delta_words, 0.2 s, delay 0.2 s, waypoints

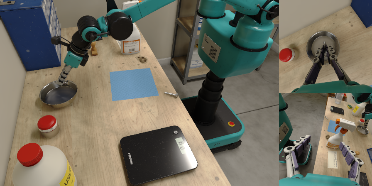R 12 367 1090, 20 57 -79, -97 0 -25, 100. L -311 523 627, -57 82 -2, -3 0 100, 8. Camera 615, 0 69 72, 100 0 0

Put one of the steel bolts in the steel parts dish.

R right 0 tipaway 0 L left 13 down 47 away 4 ccw 1 tipleft 1 close 8
